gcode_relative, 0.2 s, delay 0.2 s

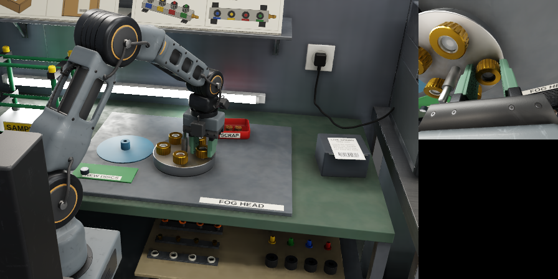R 470 -245 65, 0 0 -100, -23 -97 0, 37. Base. Camera -670 -404 698, 88 11 -47, 14 -99 3

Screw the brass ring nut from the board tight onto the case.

G91 G1 X0.0 Y0.0 Z-0.1 A0.0 B0.0 C25.1 S52.3
